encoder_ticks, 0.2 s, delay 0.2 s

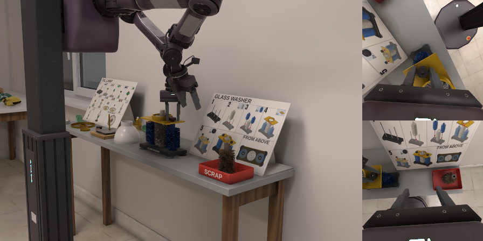R joints 89 72 -121 137 -50 -44 -39, 367 -231 996, 43 0 -90, 1 -100 0, 71. L joints 92 -3 -130 81 -50 8 -131, 444 -23 907, 0 0 -100, -80 60 0, 34. Torso joints 872. Base. Camera -640 -1403 1221, 62 76 -18, 77 -63 1
3062,2864,672,3610,1477,1544,1601,71,3095,2013,564,2966,1480,2137,562,34,872,0,0,2048

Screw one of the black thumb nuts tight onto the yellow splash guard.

3062,2864,672,3610,1478,1543,1600,71,3098,2019,575,2971,1469,2135,589,38,872,0,0,2048
